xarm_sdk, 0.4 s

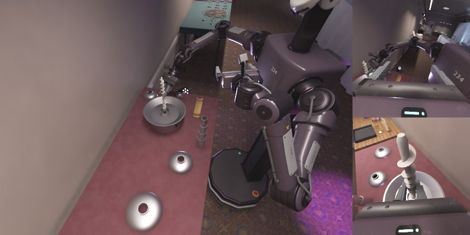R 592 -237 277, 55 54 -64, 70 -71 0, 23. L 315 35 603, -17 -97 -20, -98 15 11, 110. Base. Camera 591 591 984, -6 -66 -75, -99 11 -2
right.set_servo_cartesian([592.3, -236.5, 276.6, -179.9, -50.0, 44.5])
right.set_gripper_position(174)
left.set_servo_cartesian([314.6, 34.7, 603.5, 151.2, -76.6, -70.3])
left.set_gripper_position(850)
base.move(0.0, 0.0, 0.0)

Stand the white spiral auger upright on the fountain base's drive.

right.set_servo_cartesian([592.1, -236.3, 269.6, -179.9, -50.0, 44.4])
right.set_gripper_position(0)
left.set_servo_cartesian([314.8, 34.8, 603.5, 151.2, -76.7, -70.3])
base.move(0.0, 0.2, 0.0)
